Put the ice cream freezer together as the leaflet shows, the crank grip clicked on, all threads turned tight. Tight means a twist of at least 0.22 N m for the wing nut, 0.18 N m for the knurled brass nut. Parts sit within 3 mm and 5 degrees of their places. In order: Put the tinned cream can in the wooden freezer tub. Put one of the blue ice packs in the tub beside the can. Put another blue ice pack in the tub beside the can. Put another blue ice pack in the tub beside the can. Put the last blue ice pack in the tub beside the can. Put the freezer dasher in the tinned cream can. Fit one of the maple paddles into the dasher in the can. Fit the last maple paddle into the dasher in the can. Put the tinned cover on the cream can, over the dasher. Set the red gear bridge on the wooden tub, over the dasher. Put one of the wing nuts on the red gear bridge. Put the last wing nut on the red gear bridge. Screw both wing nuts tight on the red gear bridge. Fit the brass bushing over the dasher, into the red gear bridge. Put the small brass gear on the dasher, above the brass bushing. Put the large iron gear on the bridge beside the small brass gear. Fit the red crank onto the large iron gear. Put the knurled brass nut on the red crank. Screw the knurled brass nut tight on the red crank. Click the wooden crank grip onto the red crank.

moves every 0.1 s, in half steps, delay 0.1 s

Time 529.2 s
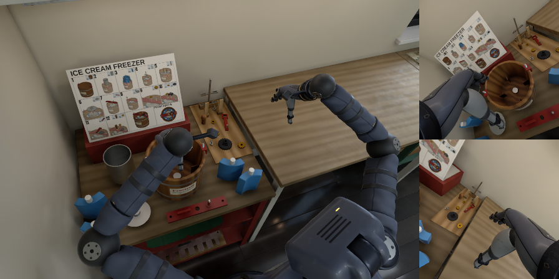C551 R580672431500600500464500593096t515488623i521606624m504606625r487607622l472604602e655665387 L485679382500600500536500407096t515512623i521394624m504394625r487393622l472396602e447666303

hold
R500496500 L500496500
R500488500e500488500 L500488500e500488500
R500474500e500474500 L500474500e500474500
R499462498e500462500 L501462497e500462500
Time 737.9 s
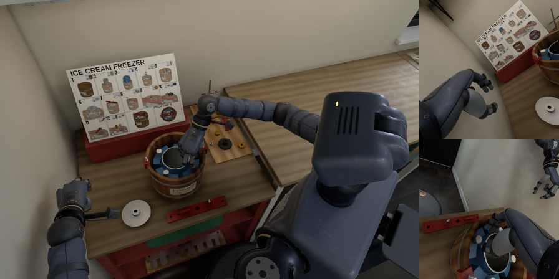C551 R499711397496600500454498411030t515524625i524569625m506569625r490540566l478539559e584682435 L422688345488594532531534411032t514476624i524430625m506429625r490460566l479461560e467646236

R501544502
R500536500
R500522500
hold
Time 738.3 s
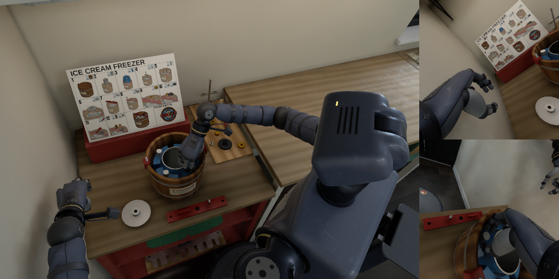C551 R500721398497600499454498411030t515524625i524569625m506569625r490540566l478539559e585686433 L422688345488594532531534411032t514476624i524430625m506429625r490460566l479461560e467646236

hold
Rt500506500i500497501m500496500
Rm500495500
Rt500506500i500495500m500495500
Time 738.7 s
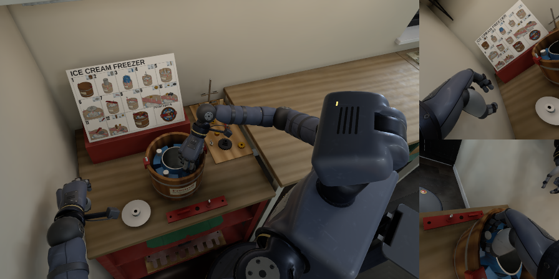C551 R499722398497600499454498411026t515526625i524567626m506567625r490540566l478539559e586686433 L422688345488594532531534411032t514476624i524430625m506429625r490460566l479461560e467646236

R500500500t500506500i500493500m500495500
Rt500505500i500494500m500495500
Rt500500499i499494500m500495500
Rt500503499i499497499m500499499
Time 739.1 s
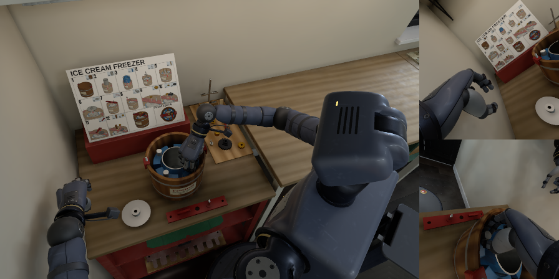C551 R499722398497600499454498411017t515530625i524561626m507561625r490540566l478539559e586686433 L422688345488594532531534411032t514476624i524430625m506429625r490460566l479461560e467646236

Rt501510497i499495498m500497498r500500499l500500499
Rt502517495i499493497m499495497r500500497l501500497
Rt502519494i498492497m499493497
Ri498491497r500500497l501501497
Rr500500497l501501497
Rr500500497
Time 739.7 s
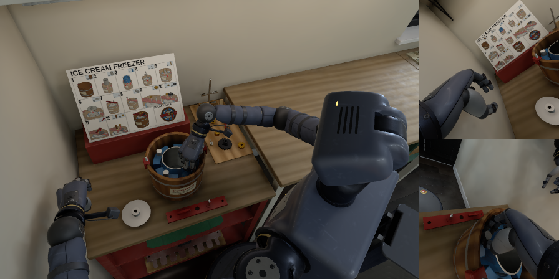C551 R500722398497600499454498411014t514532624i524561626m506561625r490540563l479539556e586686433 L422688345488594532531534411032t514476624i524430625m506429625r490460566l479461560e467646236

Rr500500497l500500498
hold
Rr500501497l500500498
hold
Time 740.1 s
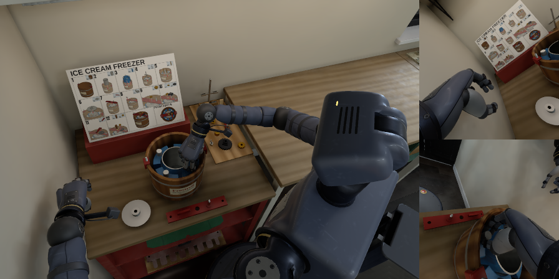C551 R500722398497600499454498411014t514532624i524561626m506561625r490540559l479540553e586686433 L422688345488594532531534411032t514476624i524430625m506429625r490460566l479461560e467646236

hold
Rt502517495r499501499l500501499
hold
hold
Rm500494498r500501499l500501499
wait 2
R501494497
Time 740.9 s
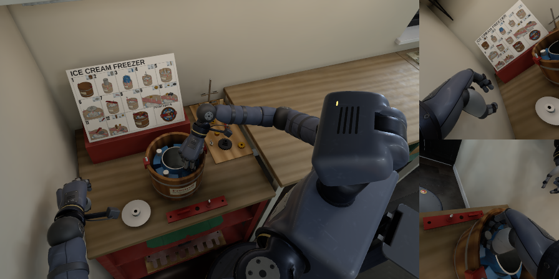C551 R500722398497600499454498411014t514532624i524561626m506561625r490542556l478541551e586686433 L422688345488594532531534411032t514476624i524430625m506429625r490460566l479461560e467646236

R501488496
R499486498501496502500
R500486500503494503500
R502494499
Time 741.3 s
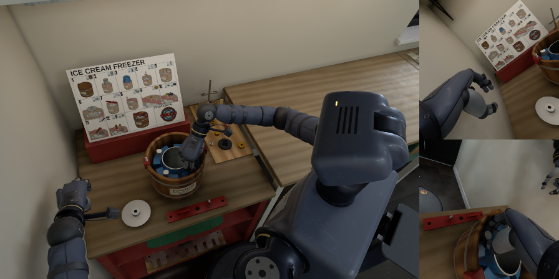C551 R499720397496600499455498411014t514532624i524561626m506561625r490542556l478542551e585686434 L422688345488594532531534411032t514476624i524430625m506429625r490460566l479461560e467646235

R502500499
R500506500
R500508500
R500506500
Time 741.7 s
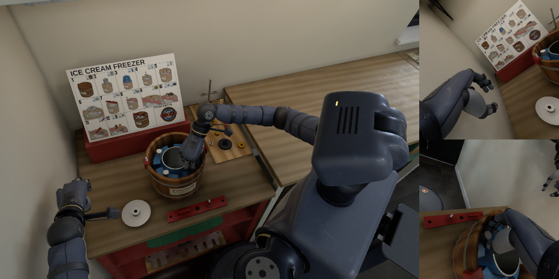C551 R500721397496600501457499410014t514532624i524561626m506561625r490542556l478542551e585686434 L422688345488594532531534411032t514476624i524430625m506429625r490460566l479461560e467646235

R500504500
hold
R502502499
hold
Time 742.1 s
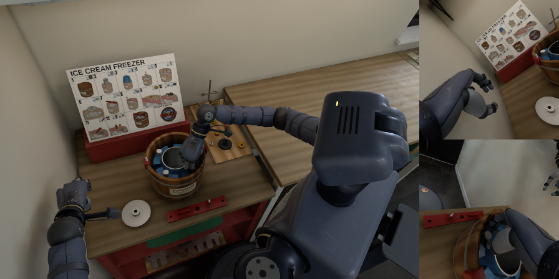C551 R500722398495600501457498410014t514532624i524561626m506561625r490542556l478542551e585686433 L422688345488594532531534411032t514476624i524430625m506429625r490460566l479461560e467646236

hold
R499504498t501513497i499493498m500495498r500501500
Rt500504499i500498499m500498499
Rt500499500i500501500m500501500r500499500
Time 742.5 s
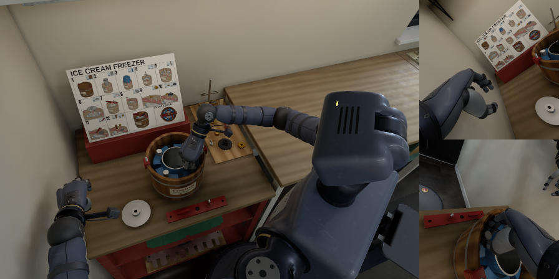C551 R500722398495600501457499410014t514531625i524561626m506560625r490543556l478542551e586686433 L422688345488594532531534411032t514476624i524430625m506429625r490460566l479461560e467646236

Rt500499499i500503500m500503500r500499500
Rt500498499i500504500m500504500
Rt500497499i500505500m500505500
Rt501495500i500507500m500506500r500500503l500499503
